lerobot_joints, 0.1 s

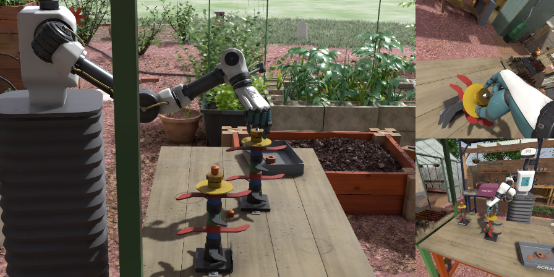R joints 49 5 69 -27 -96 49, 610 -359 236, -1 1 -100, 49 -87 -1, 30, tips 15 15 124, 15 78 125, 7 43 71, -9 41 61, -21 39 56. Torso joints 448. Base. Camera 194 -2081 788, 15 94 -31, 99 -15 1
{"j1.pos": 49.4, "j2.pos": 5.0, "j3.pos": 68.9, "j4.pos": -27.1, "j5.pos": -96.1, "j6.pos": 48.9, "grip.pos": 31, "thumb_x.pos": 14.8, "thumb_y.pos": 15.5, "thumb_z.pos": 124.1, "index_x.pos": 15.3, "index_y.pos": 77.9, "index_z.pos": 125.3, "middle_x.pos": 6.6, "middle_y.pos": 43.1, "middle_z.pos": 71.0, "ring_x.pos": -9.5, "ring_y.pos": 40.6, "ring_z.pos": 60.7, "little_x.pos": -21.4, "little_y.pos": 39.3, "little_z.pos": 56.1, "t1.pos": 448.4, "forward.pos": 0.0, "left.pos": 0.0, "turn_left.pos": 0.0}

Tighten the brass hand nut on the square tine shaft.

{"j1.pos": 44.2, "j2.pos": 10.6, "j3.pos": 81.0, "j4.pos": -8.0, "j5.pos": -91.8, "j6.pos": 24.2, "grip.pos": 32, "thumb_x.pos": 15.2, "thumb_y.pos": 15.0, "thumb_z.pos": 124.1, "index_x.pos": 15.0, "index_y.pos": 77.8, "index_z.pos": 125.3, "middle_x.pos": 6.6, "middle_y.pos": 43.1, "middle_z.pos": 74.0, "ring_x.pos": -9.5, "ring_y.pos": 41.1, "ring_z.pos": 62.3, "little_x.pos": -21.4, "little_y.pos": 39.3, "little_z.pos": 58.2, "t1.pos": 448.4, "forward.pos": 0.0, "left.pos": -0.1, "turn_left.pos": 0.0}
